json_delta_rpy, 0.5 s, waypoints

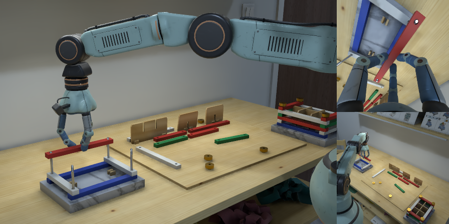R 558 423 107, -5 1 -100, 100 -2 -5, 21, tips 0 -20 147, 15 9 146, -15 10 146. Base. Camera -398 964 514, 72 -64 -28, -66 -75 1

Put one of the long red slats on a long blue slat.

{"arm": {"position": {"x": 0.1, "y": 0.0, "z": -7.3}, "grip": 0.05, "thumb": {"thumb_x": 0.0, "thumb_y": 7.0, "thumb_z": -2.6}, "index": {"index_x": -1.9, "index_y": -4.8, "index_z": -1.7}, "middle": {"middle_x": 1.2, "middle_y": -3.8, "middle_z": -1.0}}}
